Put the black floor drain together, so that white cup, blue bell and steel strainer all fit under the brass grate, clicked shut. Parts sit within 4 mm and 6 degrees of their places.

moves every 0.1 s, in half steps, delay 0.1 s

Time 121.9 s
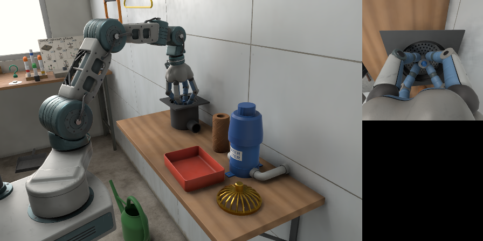C522 R497596530510599505595492469026t500480657i524500657m500525658r479500657e442523474

R500488500
R500474500t500497500m500499500r497500500
R500462497m500499500r498500501
R499460489t500498501r498500501
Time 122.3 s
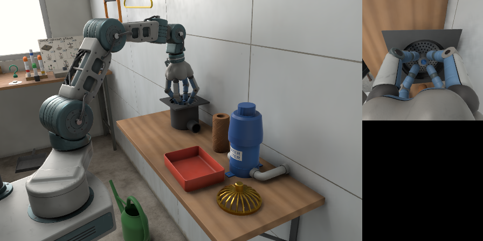C522 R497593530510599505594492468033t500476657i527500657m500528657r475500657e442523474

R496464476
R493476450
R497484422t500499500
R501494400498500496500
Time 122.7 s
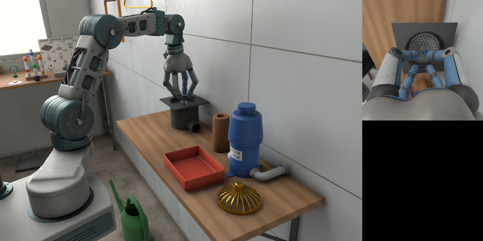C522 R496585524510599505595492468034t500474658i527500657m500527657r474500657e439519470

R506502391498500493500
R508508388496500492500
R514510387495500491500
R517512389496500489500
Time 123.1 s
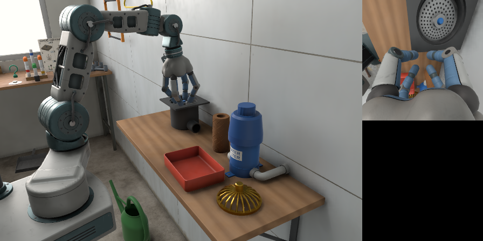C522 R497585502514599504594488468035t500473657i527500657m500527657r474500658e430513457

R517512389496500489500
R520514389494502488500
R524516390494502488500
R527516392494500488500
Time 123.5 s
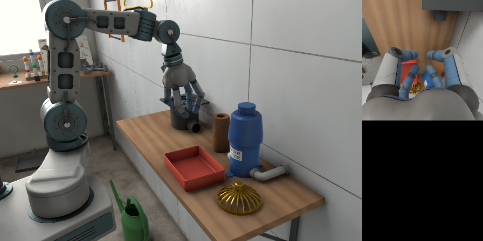C522 R501587478522597502593479469035t500473657i527500657m500527657r474500658e422509448

R529516391494500488500
R530516392495502486500
R532516393495502486500
R535516393494502488500
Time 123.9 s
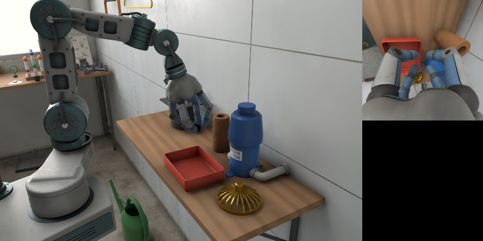C522 R507590454531595499590470469035t500473657i527500657m500527657r474500658e418509444

R535516393494500488500
R536516394494500488500
R538514395496500489500
R541512398497502490500
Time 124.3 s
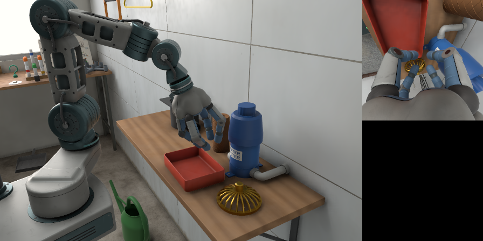C522 R514593431540592495587461470035t500473657i527500657m500527657r474500658e422509443

R540512402497502490500e546504480
R536510417496500492500
R528508434
R524506453498502496500
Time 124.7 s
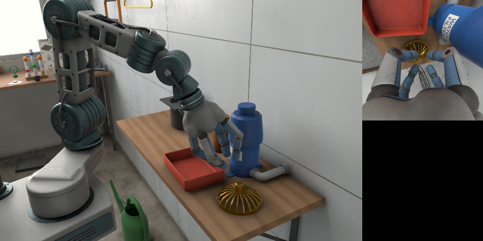C522 R523595411545589493584455471035t500473657i527500657m500527657r474500658e432509439

R515504471
R504502488
R502502497
hold
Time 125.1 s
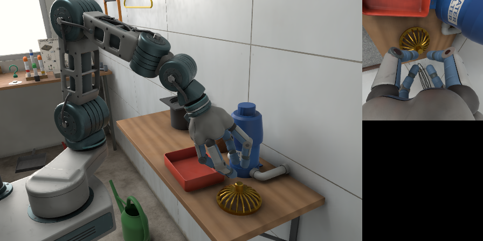C522 R526595404547588492583453471035t500473657i527500657m500527657r474500658e436510437

hold
hold
hold
R503510500501500508500
R506516499504500518500
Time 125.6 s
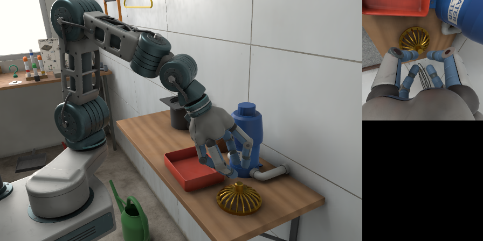C522 R526595404547588492583453471035t500473657i527500657m500527657r474500658e436510437

R514520498505500529500
R517520498506500535500
R518522499506498538500
R517520498505500536500
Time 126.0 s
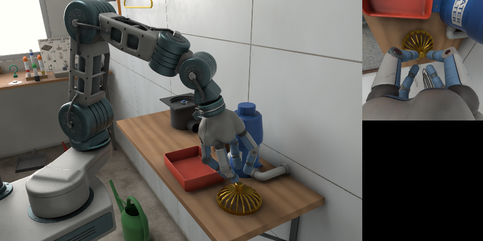C522 R528599404529596495591471469035t500473658i527500657m500527657r474500658e447511433

R514520498506500532500
R510520500505500526500
R507524500504500518500
R503528500501500511500
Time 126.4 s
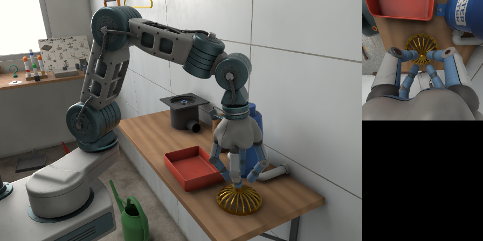C522 R530603403505600499595495469035t500473657i527500657m500527657r474500658e463515428

R500526500
R500520500
R500514500
hold
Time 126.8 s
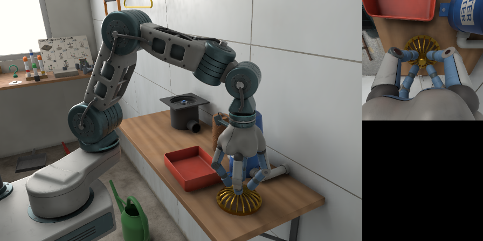C522 R531608403500600500595500469035t500473657i527500657m500527657r474500658e467517427

hold
hold
Rt500505500i496500500m500495500r505500500
R500504500
Rt500505500i496500500m500495500r505500500
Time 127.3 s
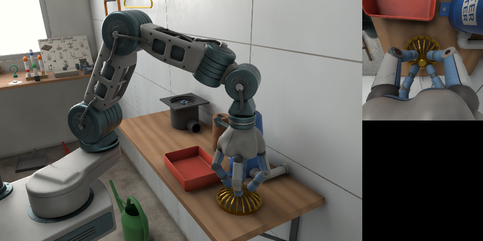C522 R531608403501600500595500469034t500474658i526500657m500526657r474500658e467518427

Rt500505500i496500500m500495500r505500500
Rt500505500i496500500m500495500r505500500
Rt500505500i496500500m500495500r505500500
Rt500501500i496500500m500495500r505500500
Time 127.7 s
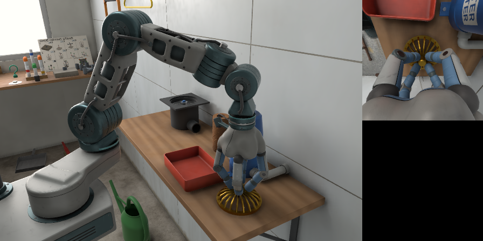C522 R531609403501600500595500469021t500480658i521500657m500520657r480500658e467518427

Ri496500500m500495500r501500499
Rt500499499i496500500m500500499r500500499
Rt500505498i495500498m500494497r507500497
Rt500513494i486500492m500484491r518500491
Rt500516492i480500488m500478488r524500487
hold
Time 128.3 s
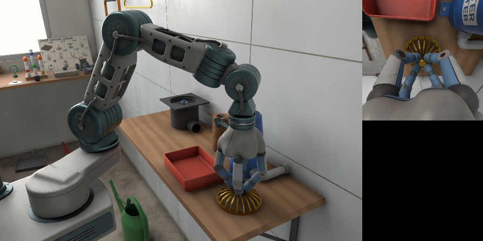C522 R531609403500600500595500469015t500482657i517500657m500516657r483500657e467518427

R500494500t500514493r522500488
R500484500
R497466500
R492452501
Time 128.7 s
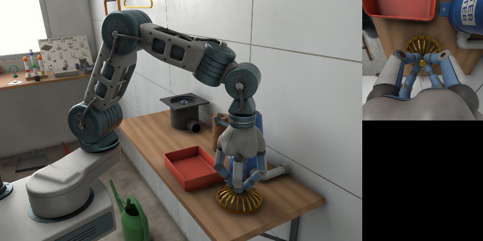C522 R531607403500600500595500469014t500482657i517500657m500516657r484500657e467517427

R479436504t500516492i478500487m500477486r524500486
R463428512t500518491i476500485m500474484r527500484
R447428530t500519489i473500482m500472482r530500481
R438438548
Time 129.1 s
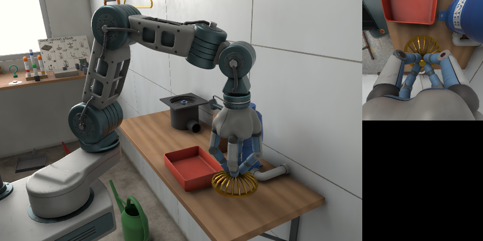C522 R526594404501600500595499469014t500483657i517500657m500515657r484500657e460514430

R437450568
R439462582i473500483
R445472591
R450478598
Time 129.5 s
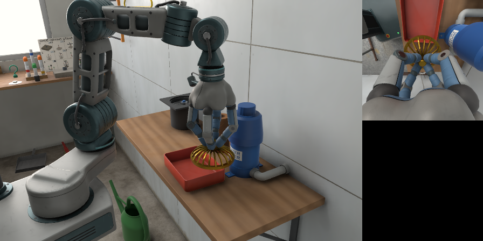C522 R513583418501600500595499469013t500483657i516500656m500515657r484500657e444510437

R457482601
R461486603
R465490604
R469492605
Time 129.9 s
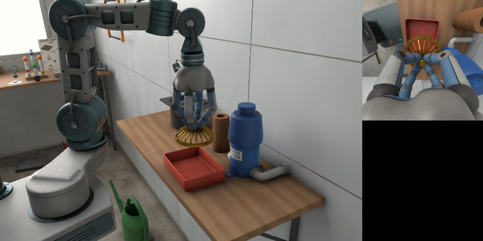C522 R504579440501600499595499469013t500483657i516500657m500515657r484500657e431509442

R474494606
R478496607
R483498608
R484498609
